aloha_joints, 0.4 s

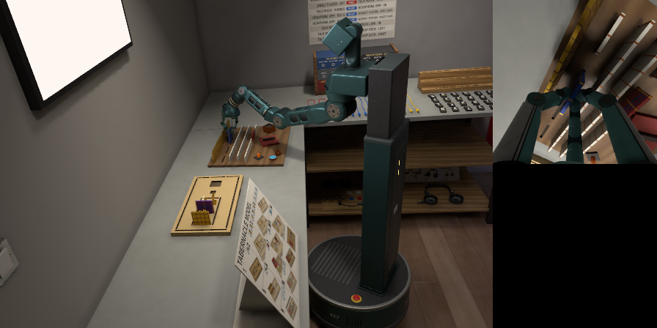R joints 9 64 56 25 -78 150, 732 -42 78, 12 6 -99, -90 -42 -14, 3, tips 0 -14 153, 7 4 152, -6 4 152. Torso joints 484. Base. Camera -585 1521 992, 54 -69 -48, -82 -57 -11
[0.152, 1.109, 0.980, 0.435, -1.366, 2.626, 0.02, 0.000, -0.014, 0.153, 0.007, 0.004, 0.152, -0.006, 0.004, 0.152, 0.484, 0.000, 0.000, 0.000]

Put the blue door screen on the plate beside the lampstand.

[0.152, 1.135, 0.991, 0.433, -1.400, 2.642, 0.00, 0.000, -0.004, 0.148, -0.003, -0.002, 0.146, 0.006, -0.003, 0.145, 0.484, 0.000, 0.000, 0.000]
